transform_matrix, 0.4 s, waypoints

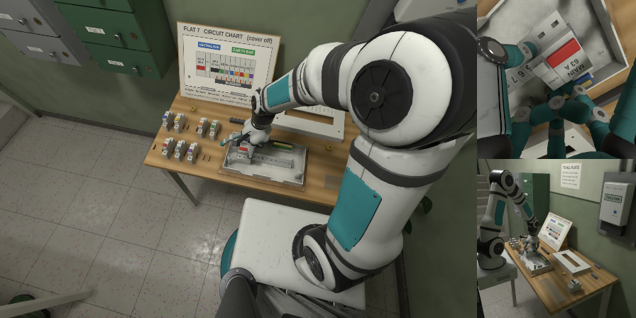R 405 239 75, 1 11 -99, 100 0 1, 30, tips 0 -49 147, 111 -36 130, 7 8 148, -6 8 147, 20 7 93. Base. Camera 2 202 760, 43 10 -90, 23 -97 0
matrix: -0.001 1.000 0.006 0.405 0.994 0.000 0.105 0.239 0.105 0.006 -0.994 0.075; gripper: 0.030; thumb: 0.000 -0.049 0.147; index: 0.111 -0.036 0.130; middle: 0.007 0.008 0.148; ring: -0.006 0.008 0.147; little: 0.020 0.007 0.093
base: 0.000 0.000 0.000

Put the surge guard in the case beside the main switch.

matrix: -0.002 1.000 0.010 0.405 0.994 0.001 0.105 0.239 0.105 0.010 -0.994 0.074; gripper: 0.064; thumb: 0.000 -0.073 0.146; middle: 0.014 0.020 0.148; ring: -0.012 0.018 0.146
